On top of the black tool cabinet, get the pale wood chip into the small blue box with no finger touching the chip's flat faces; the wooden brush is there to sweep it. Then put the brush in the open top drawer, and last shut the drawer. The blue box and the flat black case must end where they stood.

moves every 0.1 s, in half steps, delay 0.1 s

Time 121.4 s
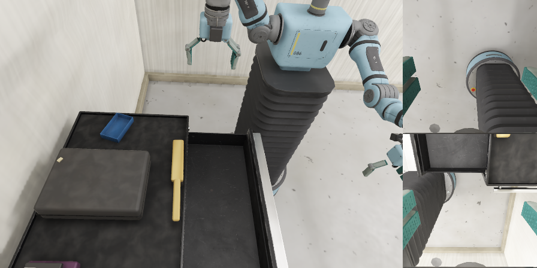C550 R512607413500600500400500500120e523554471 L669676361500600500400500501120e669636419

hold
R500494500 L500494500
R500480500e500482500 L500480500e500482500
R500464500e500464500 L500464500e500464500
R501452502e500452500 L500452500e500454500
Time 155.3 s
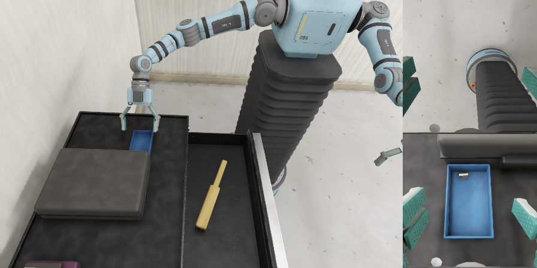C550 R452670399499574433400500501103e493618481 L669660361500600500400500501120e669619419

hold
hold
R502514508
R503528516499498498496
R502540525
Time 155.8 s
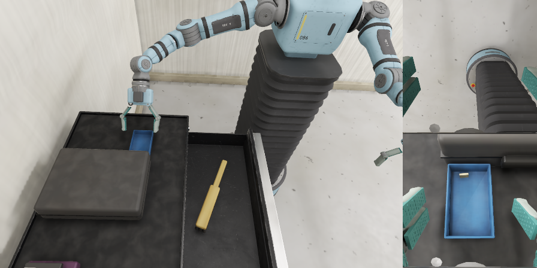C550 R452671400499574433400500501102e493618481 L669660361500600500400500501120e669619419

R500546527500498500494
R499538523
R501524516
R502510508
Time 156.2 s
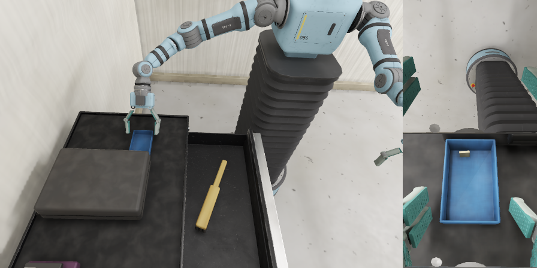C550 R452680405501574433400500499097e494621483 L669660361500600500400500501120e669619419

hold
R500500500
R500500500500500500475
hold
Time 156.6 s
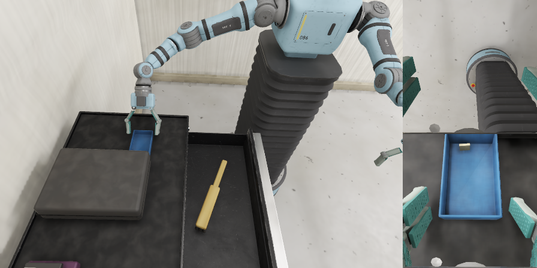C550 R452681406501574433400500499097e494622483 L669660361500600500400500501120e669619419

hold
hold
hold
hold
hold
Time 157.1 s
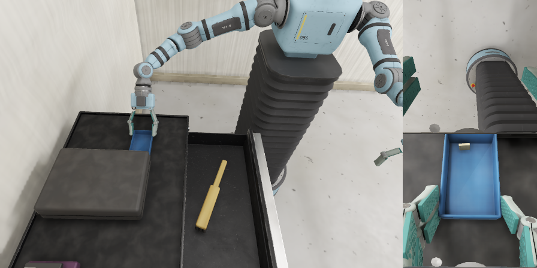C550 R452681406501574433400500499074e495622483 L669660361500600500400500501120e669619419

hold
R500494506
R499490515
R492490528500502500500
R483492539500504500500
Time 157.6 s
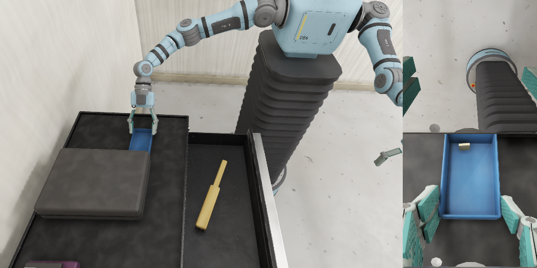C550 R452680408500574433400500500074e494620485 L669660361500600500400500501120e669619419

R471494545500510500500
R456498546500518500500
R443500539500526500500
R437500533500530500500
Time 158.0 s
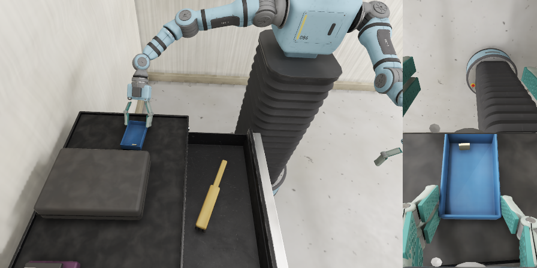C550 R444679417494574433400500510074e492612489 L669660361500600500400500501120e669619419

R440500530500528500500
R446500528500522500500
R461504523500514500500
R474508517503508501500
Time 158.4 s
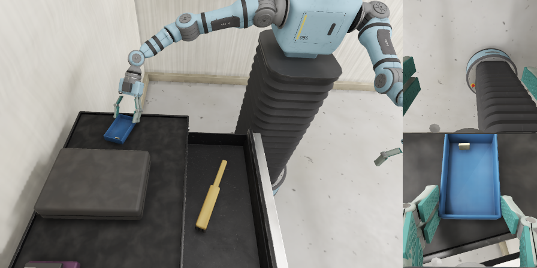C550 R432679423483574435404501527074e492616488 L669660361500600500400500501120e669619419

R485510511503504501500
R492510509
R497506505
hold
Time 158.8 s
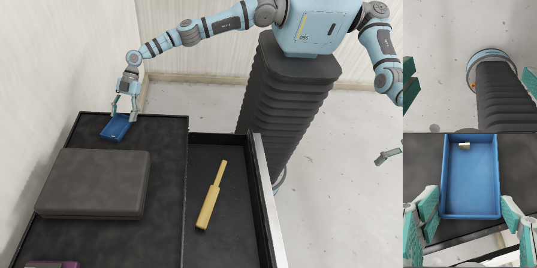C550 R429681426481574436404500529074e494619484 L669660361500600500400500501120e669619419

hold
R500500500500500500526
hold
hold
hold
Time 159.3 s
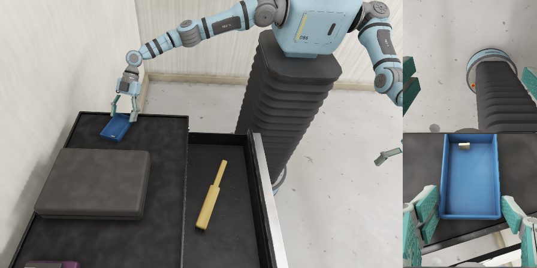C550 R429681426481574436404500529083e494620483 L669660361500600500400500501120e669619419

hold
hold
R500498500
R498486494
R498470488
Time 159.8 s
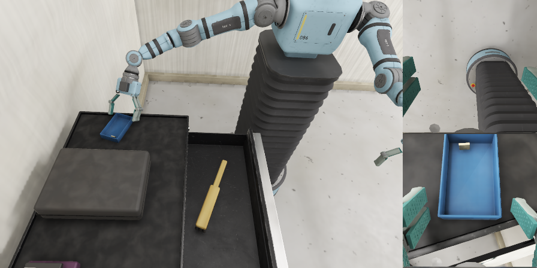C550 R429681426481574436404500529100e494620483 L669660361500600500400500501120e669619419

R503454476
R514448464502498499500
R540468454505496496500
R564492446507494496500
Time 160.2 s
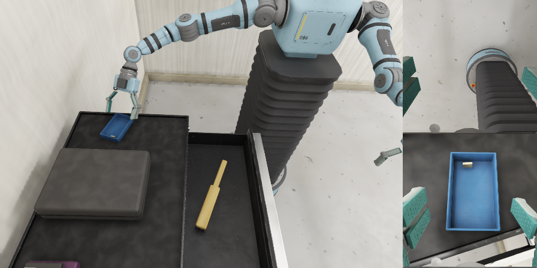C550 R430673421481575437404500529100e492614485 L668660361500600500400500501120e669619419

R578502443509492495500
R582502442508490493494
R589502444508490493500
R595504448507492496482
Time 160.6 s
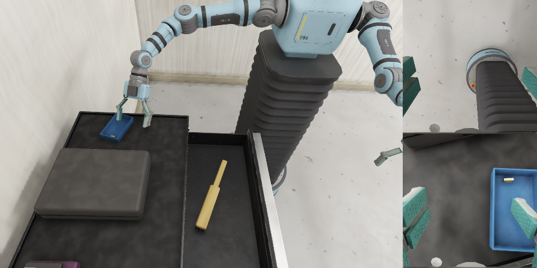C550 R445672409486580441403501525099e491608486 L669660361500600500400500501120e669619419

R605506453507492496500
R610508458507492496482
R612506464505492496500
R611502466505494496482
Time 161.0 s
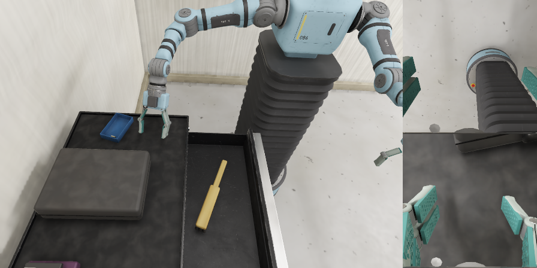C550 R466674399490584446402502520074e491611485 L669660361500600500400500501120e669619419

R612500468506494498500
R608500469506492498482
R610504469506492498500
R612508468506494498482
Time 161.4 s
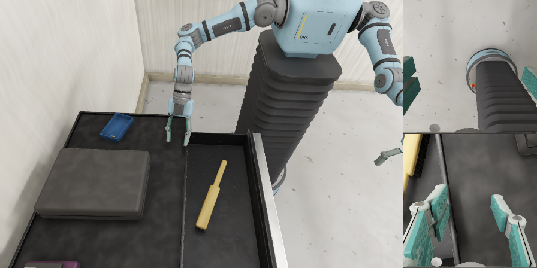C550 R489674393493586449401501516048e496625482 L669660361500600500400500501120e669619419

R611508466504494499500
R609508467506494498482
R613510467506494498500
R609510467506494498484
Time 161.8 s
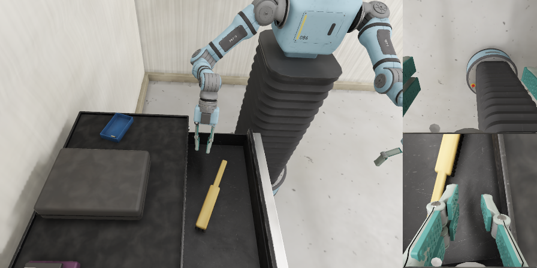C550 R513676386495588453401501512023e512645470 L669660361500600500400500501120e669619419

R607510467506494498500
R610510469506494500490
R609510473506494500500
R612510474506494498500
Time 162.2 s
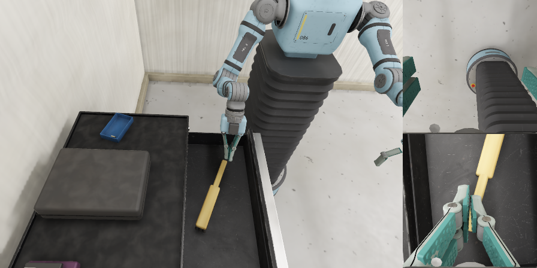C550 R536678379497590457400501509000e535656456 L669660361500600500400500501120e669619419

R611510472506494498500
R608510469504494501500
R606518470504494501500
R601528469506494500500
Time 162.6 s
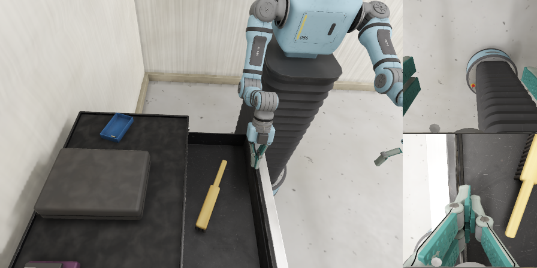C550 R560681372499592461400500504000e561657447 L669660361500600500400500501120e669619419

R596536471504494499500
R586544474504496499500
R560554483
R534560489499498498500
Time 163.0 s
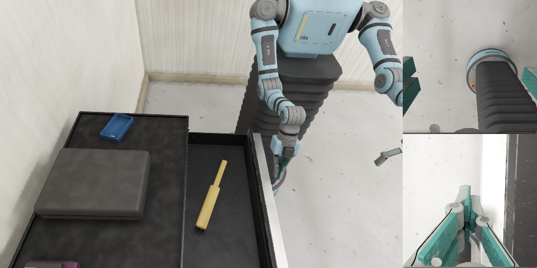C550 R580688366499594466400500501000e577652443 L669660361500600500400500501120e669619419

R510552497
R496542501
R492524502
R496508501
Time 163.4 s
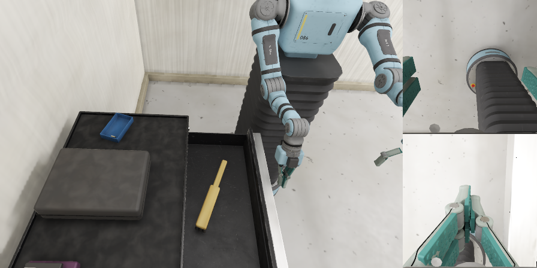C550 R585699365500594466400500500000e579652444 L669660361500600500400500501120e669619419

hold
hold
R491502499
R482502497
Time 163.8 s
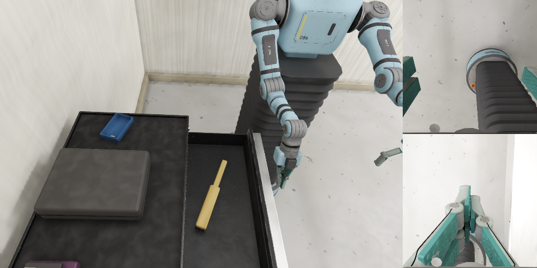C550 R585700365500594466400500500000e579652444 L669660361500600500400500501120e669619419

R472502497
R463504497
R458502499
R449500500
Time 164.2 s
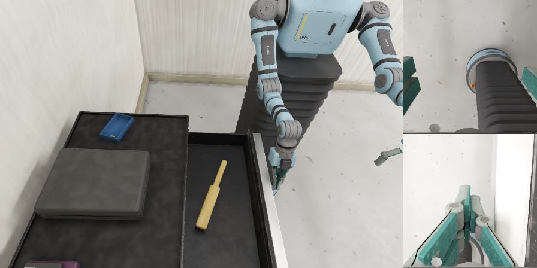C550 R579701364501594466400500500000e575653444 L669660361500600500400500501120e669619419

R430500499
R416500500
R401500500 L496498499
R395500500
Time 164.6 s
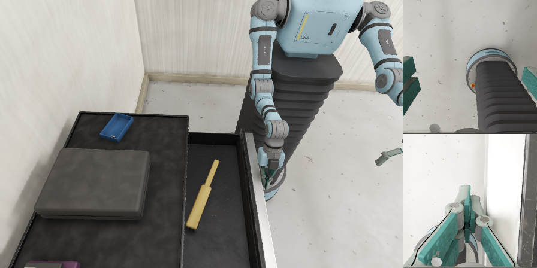C550 R567701364501594466400501499000e566654443 L669660361500600500400500501120e669619419

R395500500
R397500500
R401500499
R397500500
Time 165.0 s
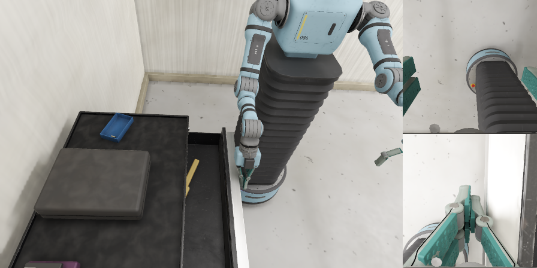C550 R547701364501594466400501499000e551653443 L669660361500600500400500501120e669619419

R397500500 L498500501
R399500501
R408500502
R419498503
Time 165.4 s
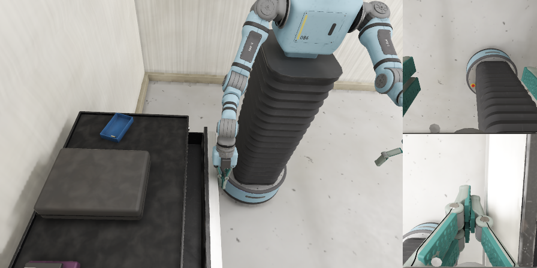C550 R527701364502594466400501499000e538647442 L669660361500600500400500501120e669619419

R439498501
R456498502
R469500502
R475500502
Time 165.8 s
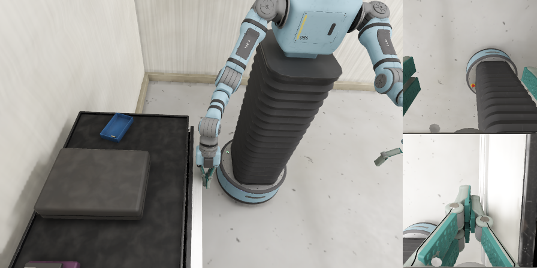C550 R514701364501594466400501499000e532642440 L669660361500600500400500501120e669619419

R479500500
R483500499
hold
R498498501
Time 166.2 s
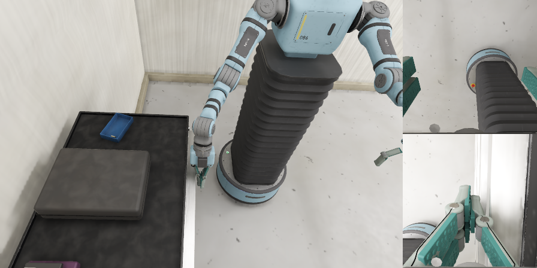C550 R509701364501594466400501500000e530639439 L669660361500600500400500501120e669619419

hold
hold
R513498500
R523494501500500500521
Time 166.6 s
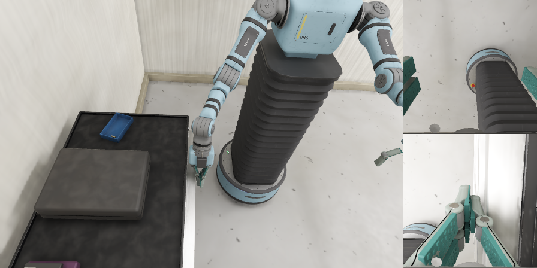C550 R509701364501594466400501500000e530639439 L669660361500600500400500501120e669619419

R532490500
R538484500500500500540
R544480500500500500538
R544478500502500499540
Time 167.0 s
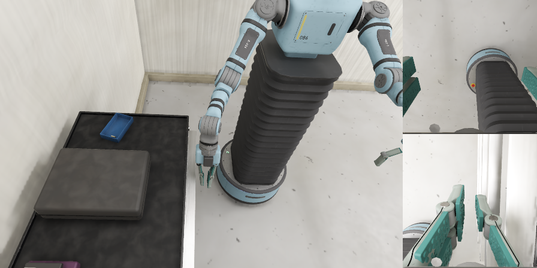C550 R515699364500594465400500500023e533643441 L669660361500600500400500501120e669619419

R542474501502500499524
R544470500500500500530
R546466500
R546464500501500497537
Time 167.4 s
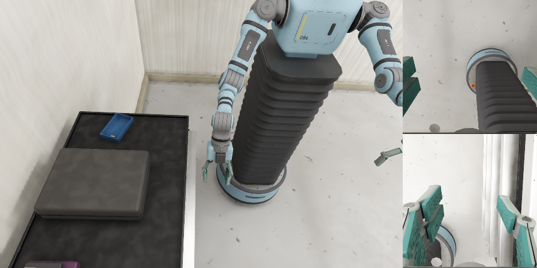C550 R524693364499594466400499500074e536646442 L669660361500600500400500501120e669619419

R546458500
R546458498501498497522
R537464498
R525476498500500500500
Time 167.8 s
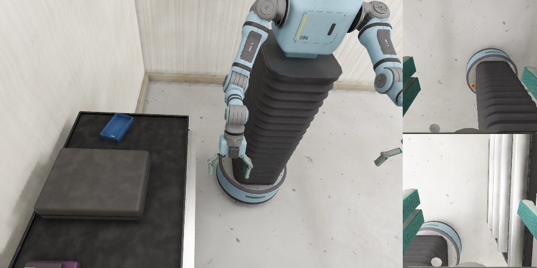C550 R534684364500594466400500500118e541647441 L669660361500600500400500501120e669619419

R513488500
hold
hold
hold
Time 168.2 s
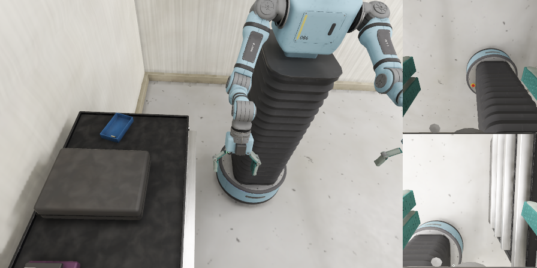C550 R538681364500594466400500500120e543647440 L669660361500600500400500501120e669619419

hold
hold
hold
hold
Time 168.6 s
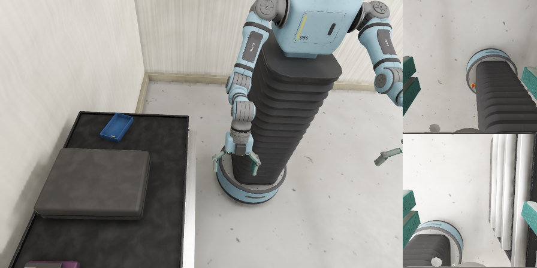C550 R537681364500594466400500500120e543647440 L669660361500600500400500501120e669619419

hold
hold
hold
hold
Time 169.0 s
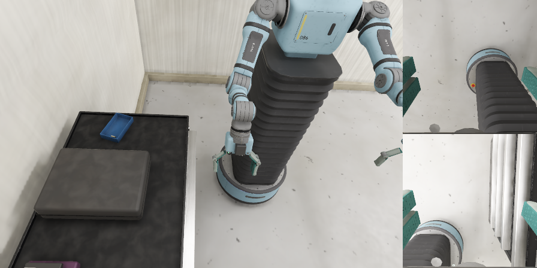C550 R537681364500594466400500500120e543647440 L669660361500600500400500501120e669619419

done
